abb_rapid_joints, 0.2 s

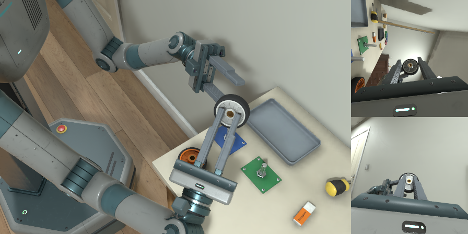R joints 26 0 24 92 109 -87 118, 636 -168 1017, 23 85 47, 97 -26 -1, 23. L joints 16 0 -19 111 65 -35 -118, 644 -77 984, 59 -77 24, 10 36 93, 58. Torso joints 639. Camera 614 -619 1619, -12 58 -81, 98 18 -1
T_ROB_R: MoveAbsJ [26.2,-0.1,23.7,91.6,108.6,-87.4,117.8], vmax, fine, tool0;
T_ROB_R: g_MoveTo 23.3;
T_ROB_L: MoveAbsJ [16.4,0.5,-19.3,111.1,65.4,-35.0,-118.0], vmax, fine, tool0;
T_ROB_L: g_MoveTo 58.1;
Set_torso [638.9];

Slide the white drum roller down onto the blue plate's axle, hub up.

T_ROB_R: g_MoveTo 0.2;
T_ROB_L: MoveAbsJ [16.6,0.0,-19.4,110.9,64.8,-35.1,-117.7], vmax, fine, tool0;
